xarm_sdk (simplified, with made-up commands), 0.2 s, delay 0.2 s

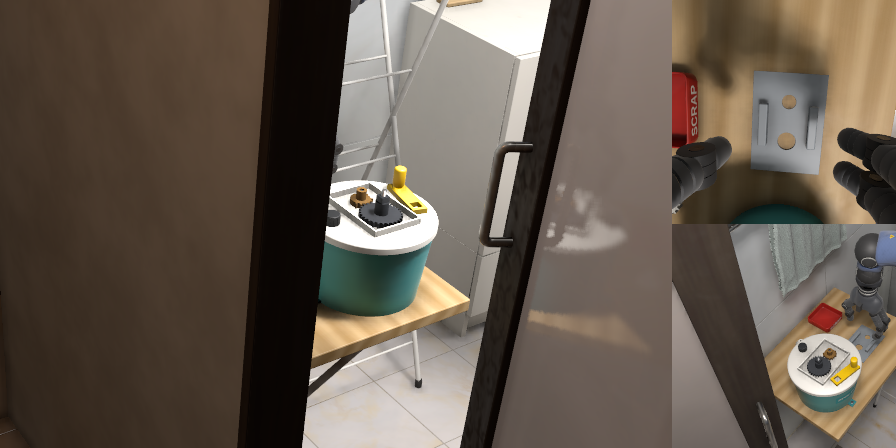R 820 -515 113, 6 -3 -100, -98 -19 -6, 87, tips 0 -55 177, 15 54 178, -15 54 178. Base. Camera 1647 1128 1083, -42 -75 -50, -89 44 10
arm.set_servo_cartesian([820.0, -515.4, 113.4, -176.8, -2.5, -79.5])
arm.set_gripper_position(484)
arm.move_thumb(0.0, -55.4, 176.5)
arm.move_index(15.2, 53.9, 178.4)
arm.move_middle(-15.2, 53.9, 178.4)
base.move(0.0, 0.0, 0.0)

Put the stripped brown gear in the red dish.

arm.set_servo_cartesian([814.7, -500.1, 215.3, -171.8, -7.2, -79.9])
arm.set_gripper_position(488)
arm.move_thumb(0.0, -55.0, 176.5)
arm.move_index(15.2, 53.5, 178.5)
arm.move_middle(-15.2, 53.6, 178.5)
